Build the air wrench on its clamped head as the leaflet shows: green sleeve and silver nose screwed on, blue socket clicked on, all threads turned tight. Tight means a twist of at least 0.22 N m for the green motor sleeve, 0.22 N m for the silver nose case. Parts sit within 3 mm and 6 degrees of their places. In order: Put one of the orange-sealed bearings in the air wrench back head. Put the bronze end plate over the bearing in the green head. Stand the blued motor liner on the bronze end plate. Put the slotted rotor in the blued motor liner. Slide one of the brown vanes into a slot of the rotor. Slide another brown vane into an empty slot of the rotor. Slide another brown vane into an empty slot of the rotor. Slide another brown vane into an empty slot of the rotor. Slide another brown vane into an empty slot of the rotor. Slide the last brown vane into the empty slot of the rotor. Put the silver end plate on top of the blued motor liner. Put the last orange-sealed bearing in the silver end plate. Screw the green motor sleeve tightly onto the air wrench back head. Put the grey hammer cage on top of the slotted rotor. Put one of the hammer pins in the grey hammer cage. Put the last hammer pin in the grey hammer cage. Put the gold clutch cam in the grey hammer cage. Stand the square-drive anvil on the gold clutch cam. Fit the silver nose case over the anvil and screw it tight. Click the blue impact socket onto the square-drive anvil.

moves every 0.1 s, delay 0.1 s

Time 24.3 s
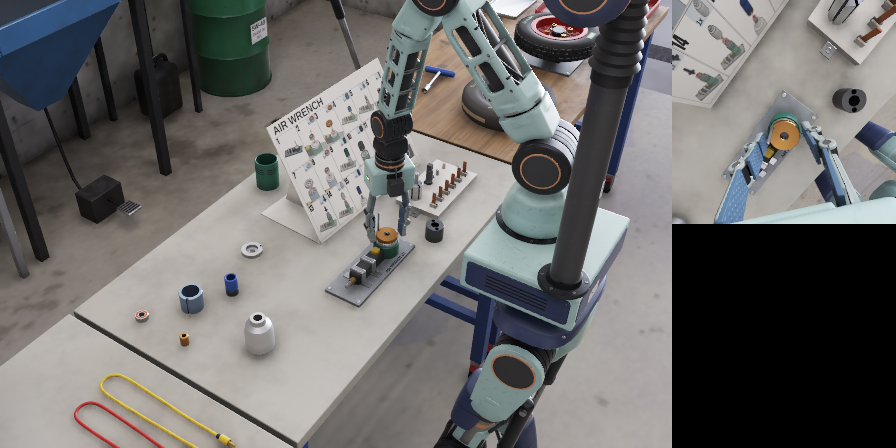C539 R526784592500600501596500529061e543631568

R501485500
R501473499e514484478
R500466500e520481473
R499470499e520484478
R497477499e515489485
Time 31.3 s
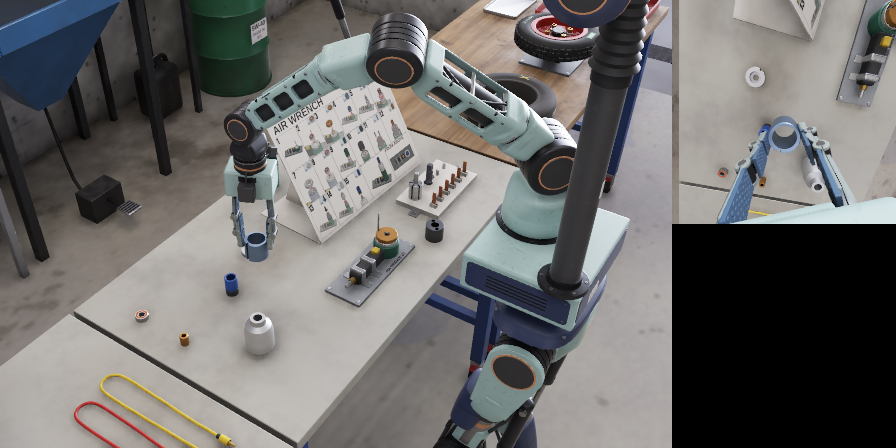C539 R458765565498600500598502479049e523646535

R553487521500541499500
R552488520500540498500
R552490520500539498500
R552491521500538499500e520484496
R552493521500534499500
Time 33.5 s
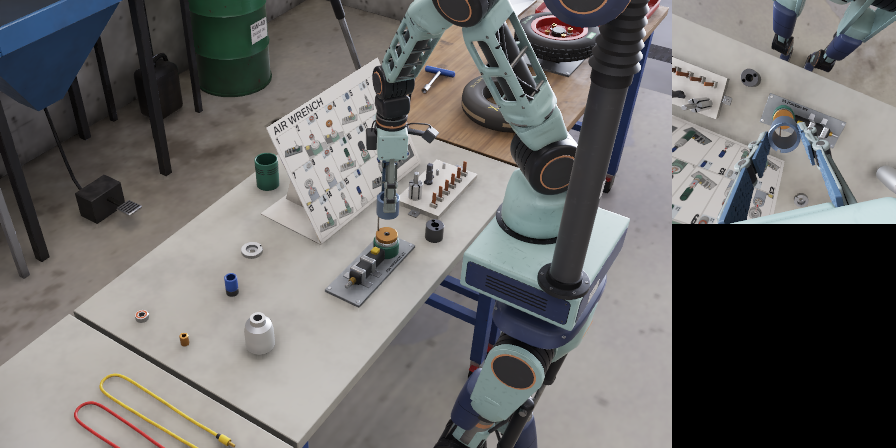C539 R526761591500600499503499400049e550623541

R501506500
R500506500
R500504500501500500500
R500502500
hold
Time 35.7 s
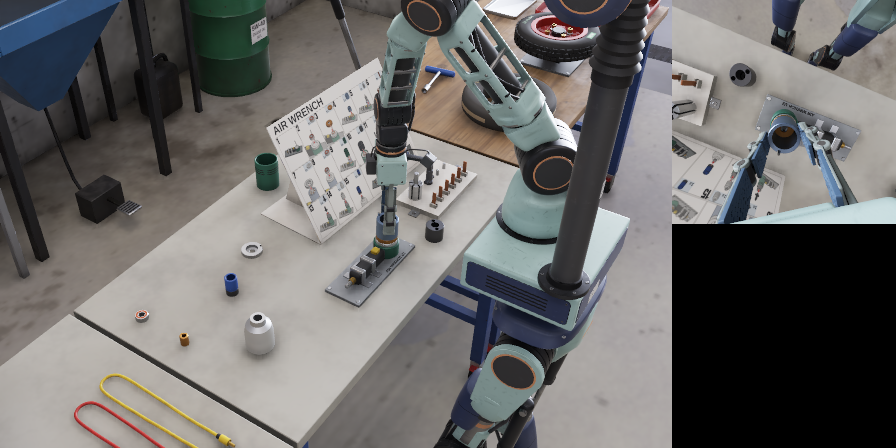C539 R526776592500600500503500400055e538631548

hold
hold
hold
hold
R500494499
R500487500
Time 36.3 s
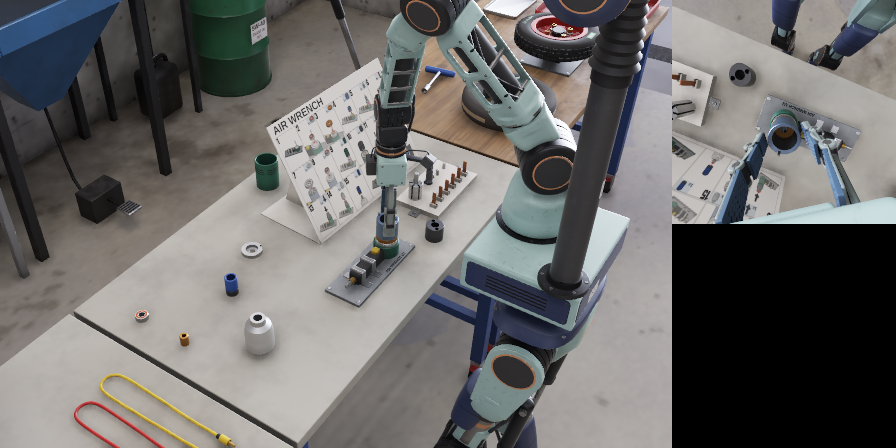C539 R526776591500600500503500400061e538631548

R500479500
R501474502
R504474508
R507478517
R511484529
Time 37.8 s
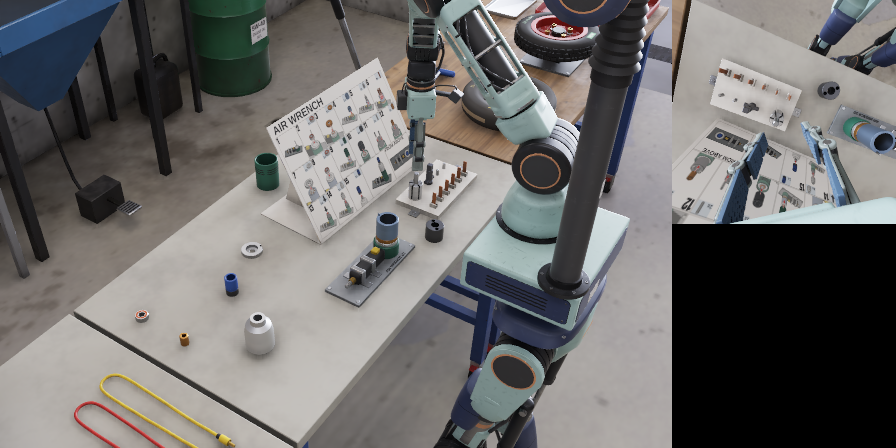C539 R545766639500600499503499400061e542634573

R502513506
R501506501
hold
hold
R499500500
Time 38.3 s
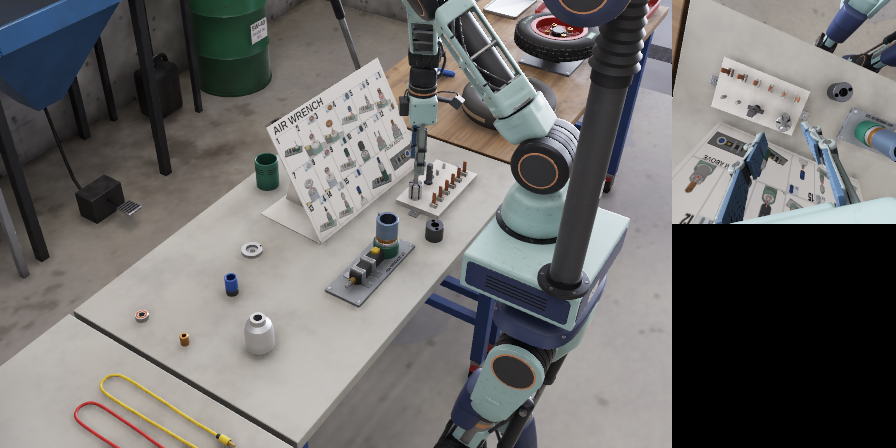C539 R547770641500600500503500400061e541638579

hold
hold
hold
R501505500500500500471
R501511500
R500518501
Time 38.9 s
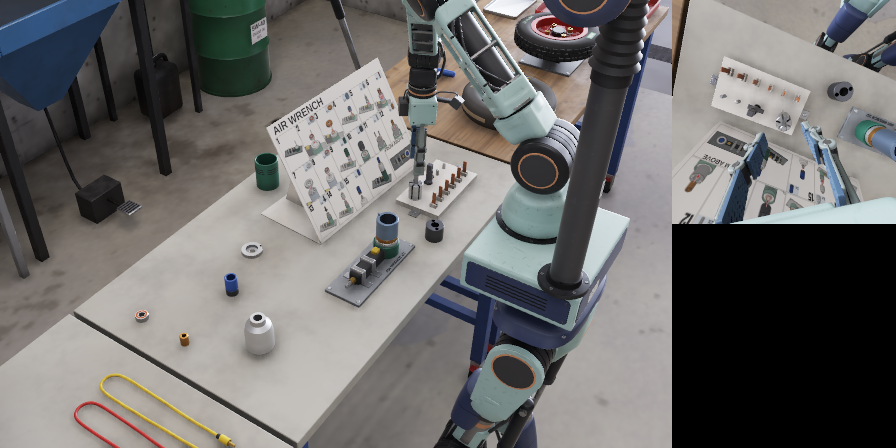C539 R546771641500600500503500400061e541639579

R500521501e493513510
R500518500
R500511500
hold
hold
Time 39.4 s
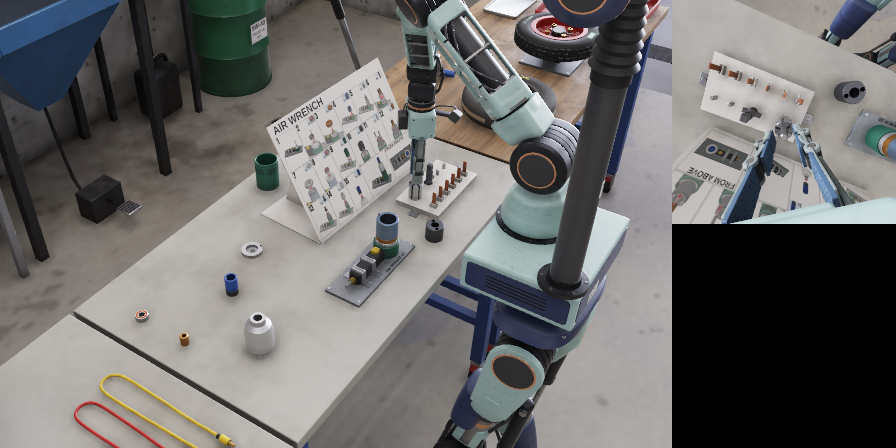C539 R547780641500600500503500400032e538644584

hold
R500500500500500500468
hold
hold
hold
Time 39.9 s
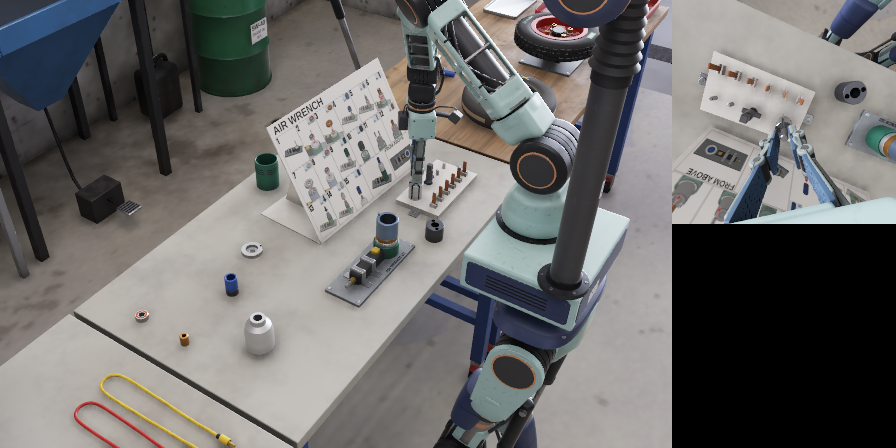C539 R547780641500600500503500400012e538644584

hold
hold
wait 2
R500496500
R500491500
R500487500
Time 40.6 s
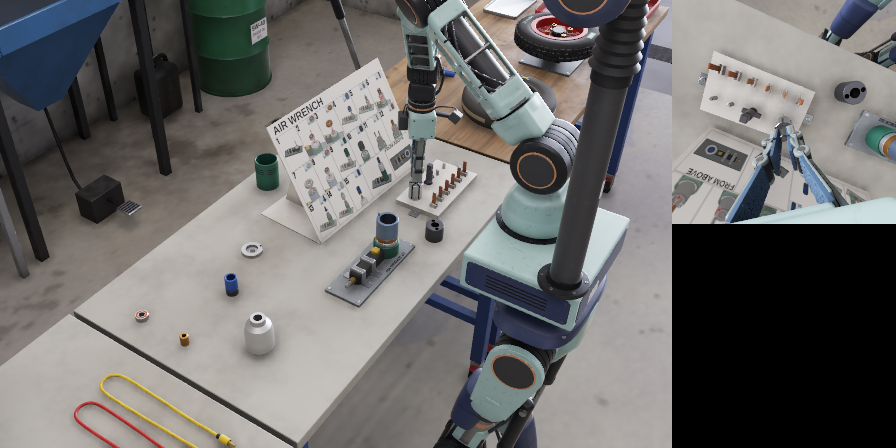C539 R547780641500600500503500400011e538644584

R500485499
R498479495
R494473488
R490470476
R487471466
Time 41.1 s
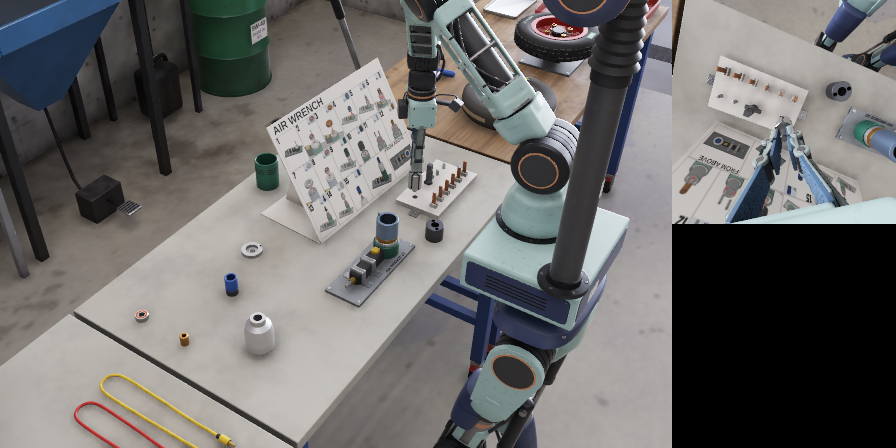C539 R545770639499600500503500400011e541637577

R483473459500500500500
R482476456500500500500
R482479454
R481481453500500499500
R480483453
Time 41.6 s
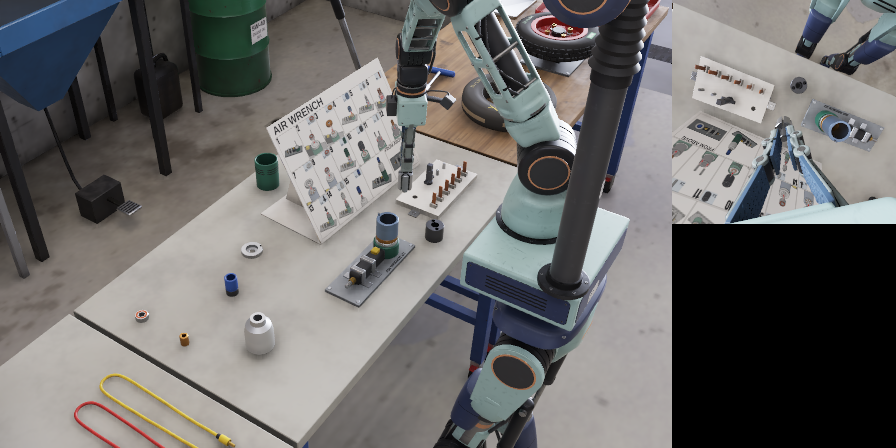C539 R537756617499600502503502400011e549625554

R481485455
R484489460e519491475
R486493466
R490498478
R495502489
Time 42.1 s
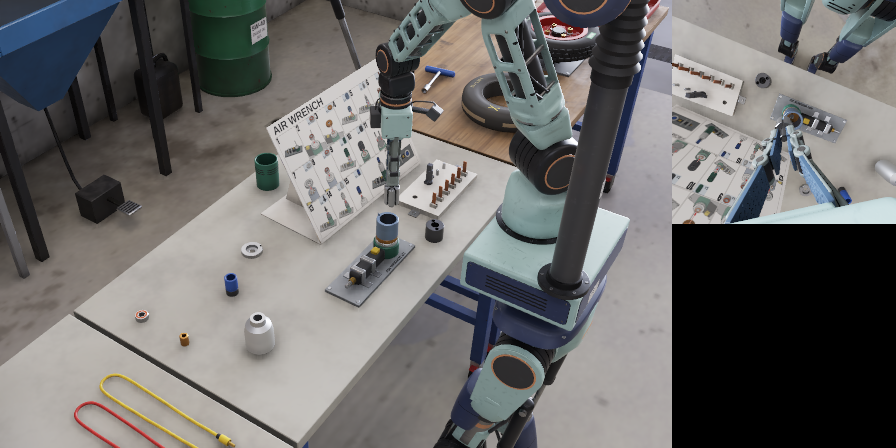C539 R527749594500600502503502400011e559619538

R499503496
hold
hold
hold
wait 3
R499505500
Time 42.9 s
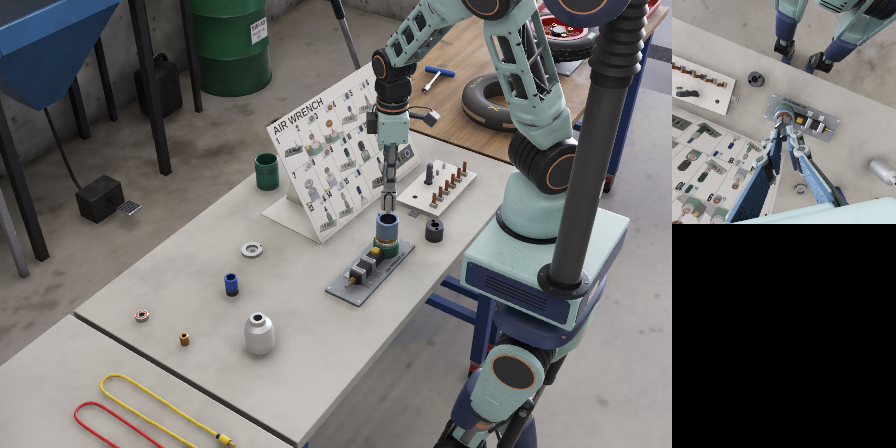C539 R526750591500600501503501400011e559619537

R499511500501501500500
R499516499
R500517500
R500513500
R500508500
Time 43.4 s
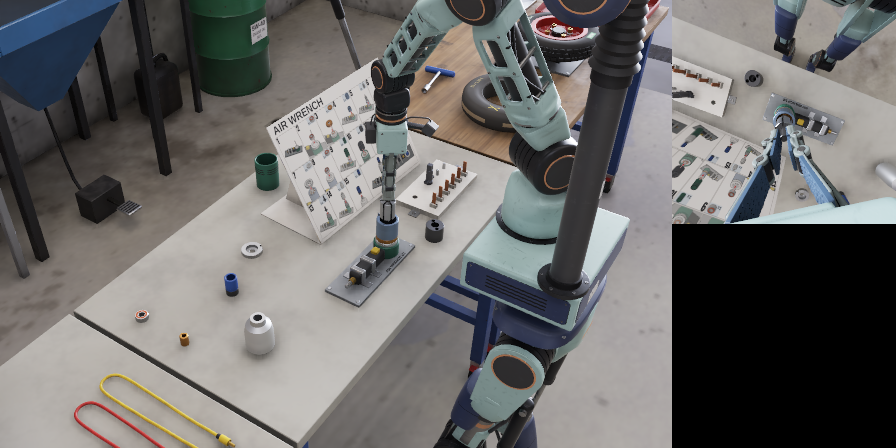C539 R526757591500600502502502400011e553621538

hold
hold
hold
R500505500
R500511500
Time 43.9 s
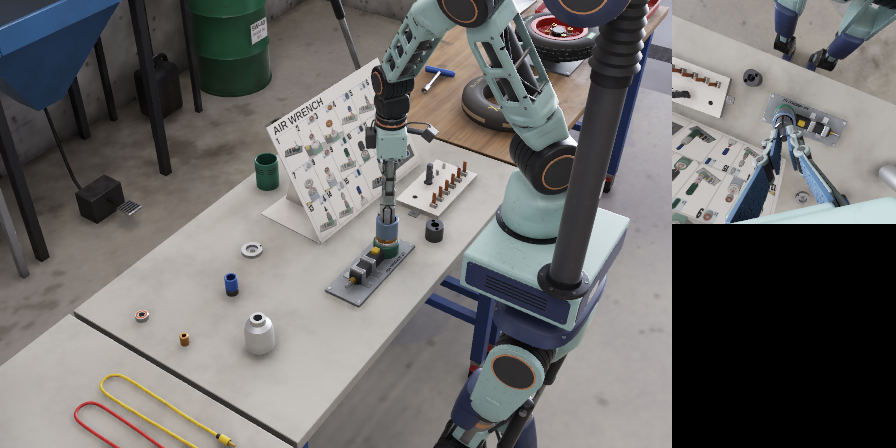C539 R526759591500600502502502400011e551622538

R500515500
R500514500
R500512500
R500510500
R500507500
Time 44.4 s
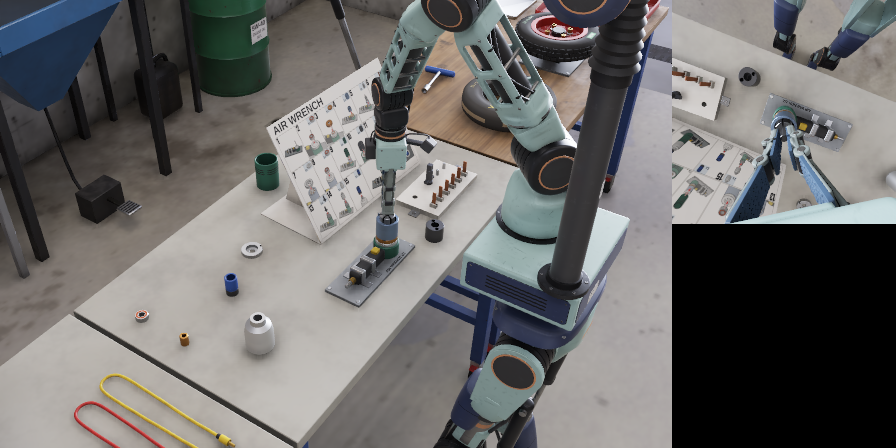C539 R525766591500600502502502400011e546626541

R500505500
hold
R500500500
hold
hold
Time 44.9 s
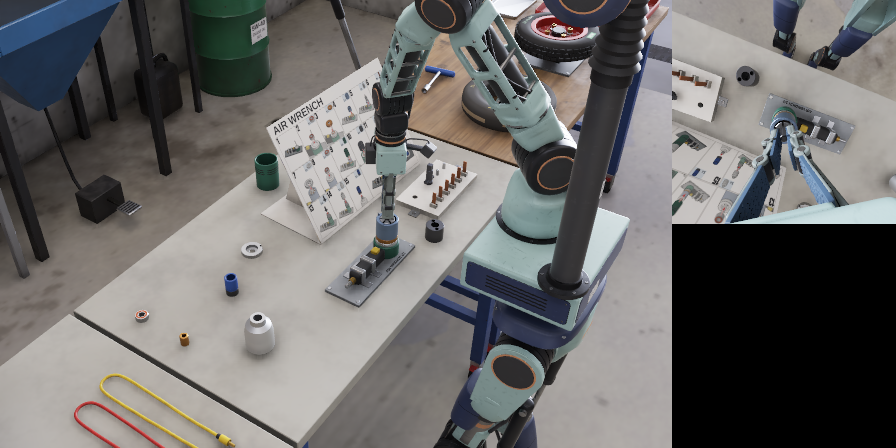C539 R526769591500600502502502400011e544627543

R500501500500500500512
hold
hold
hold
hold
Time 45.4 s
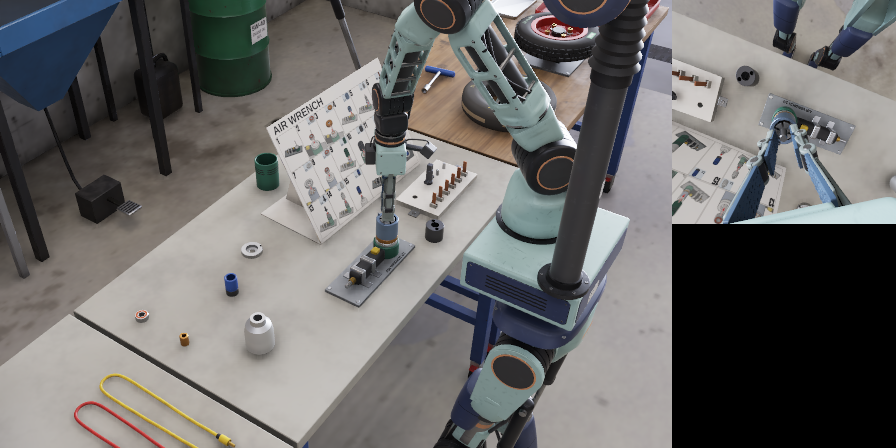C539 R526769591500600502502502400023e544627543

hold
R500494500
R500488500
R501484501
R503484504500498500500
R508488511500493500500
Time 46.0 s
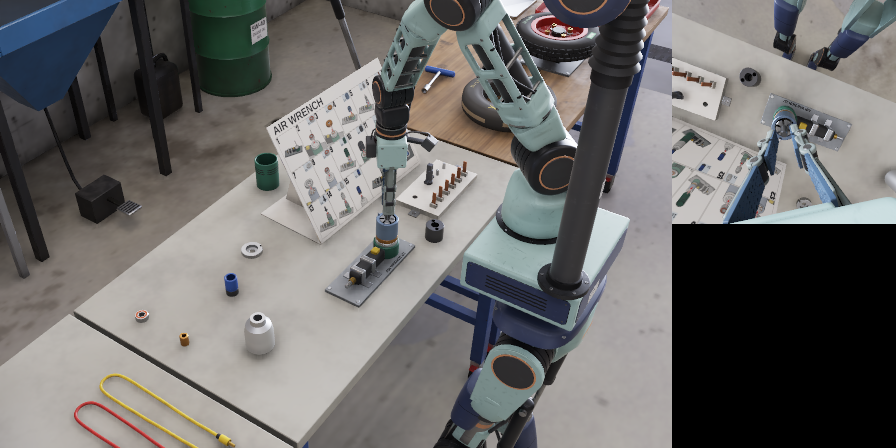C539 R526764592500600502503502400023e547625541

R514494519499485499500
R517499524499475499500
R517503525500466499500
R517504524500461500500
R516504521500459500500
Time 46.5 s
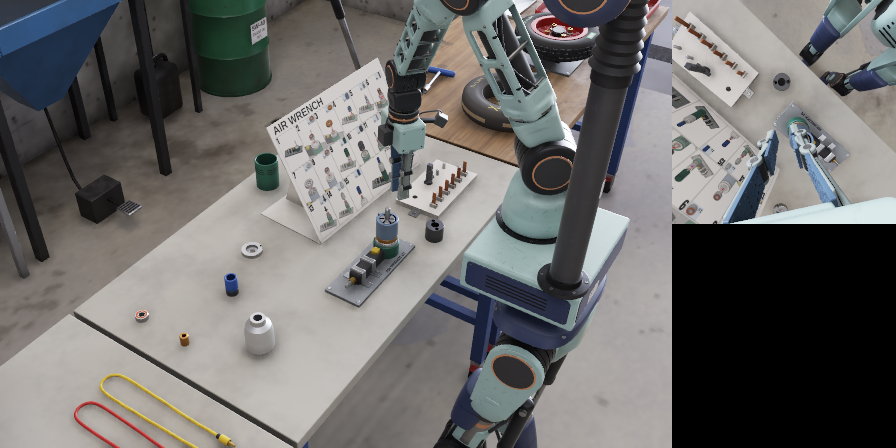C539 R534762603500600502544501410023e551623549

R514504520500457500500
R513504519500457500500
R513504518500458499500
R513504518500458499500
R513505518500457500500
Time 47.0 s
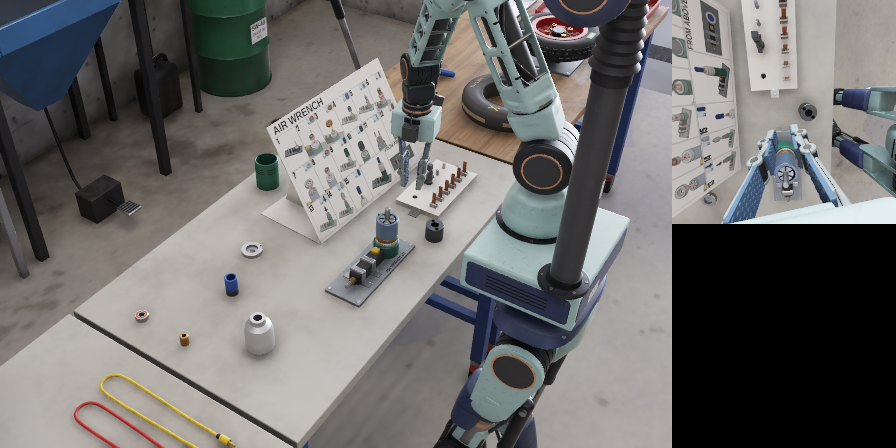C539 R541764613500600501595500469023e556623563

R513506518500457500500
R513507518500458500500
R513508519500458500500
R515510521500458500500
R516512521500460500500
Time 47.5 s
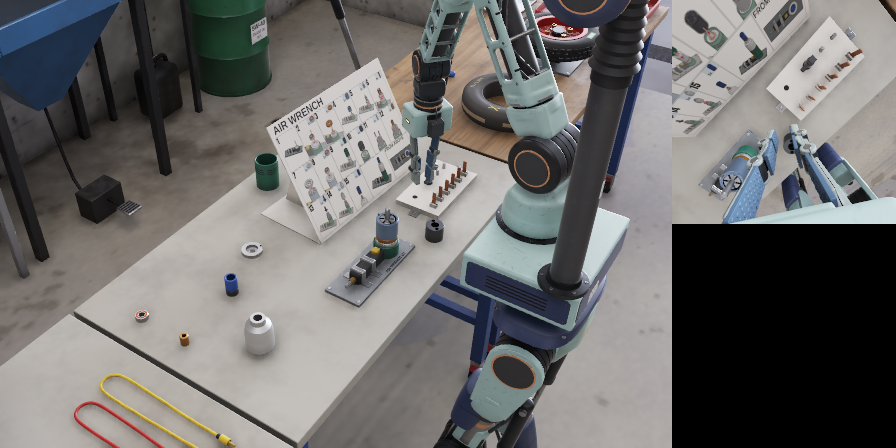C539 R549768623500600500588500547023e561624575

R515516520500467500500
R512519517501475501500
R508518511501485500500
R504514505500493500500
R500508501
